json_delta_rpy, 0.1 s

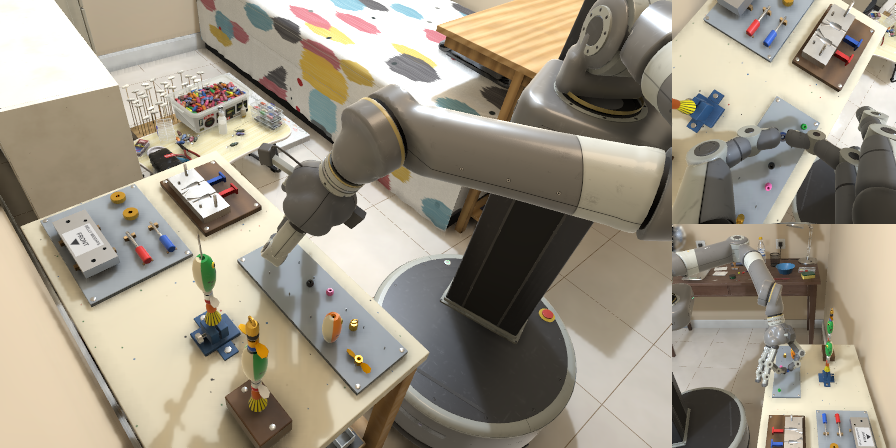R 498 -315 83, 10 -48 -87, -97 -26 3, 4, tips 0 -16 157, 30 102 173, 0 12 159, -30 105 171. Base. Camera 888 0 623, -62 -34 -71, -56 82 9

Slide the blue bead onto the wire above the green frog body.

{"arm": {"position": {"x": 14.7, "y": 1.2, "z": 18.9}, "grip": 0.00, "thumb": {"thumb_x": 0.0, "thumb_y": 1.5, "thumb_z": 0.0}, "middle": {"middle_x": 0.0, "middle_y": -1.1, "middle_z": 0.9}}}
